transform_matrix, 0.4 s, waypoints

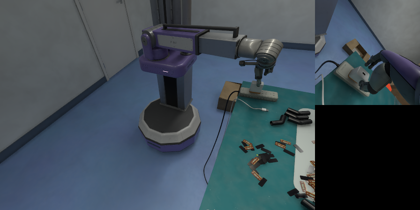R 122 618 97, -3 17 -99, -99 -10 1, 46, tips 15 17 122, 24 78 123, 6 78 123, -8 29 70, -17 31 60. Camera 905 573 584, -59 -45 -67, -51 85 -12
matrix: 0.101 -0.994 -0.029 0.122 -0.981 -0.105 0.166 0.618 -0.168 0.011 -0.986 0.097; gripper: 0.046; thumb: 0.015 0.017 0.122; index: 0.024 0.078 0.123; middle: 0.006 0.078 0.123; ring: -0.008 0.029 0.070; little: -0.017 0.031 0.060

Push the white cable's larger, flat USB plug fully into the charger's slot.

matrix: 0.099 -0.994 -0.041 0.122 -0.980 -0.105 0.168 0.618 -0.172 0.024 -0.985 0.117; gripper: 0.060; thumb: 0.015 0.011 0.122; index: 0.024 0.085 0.123; middle: 0.006 0.084 0.123; ring: -0.008 0.031 0.077; little: -0.017 0.032 0.070
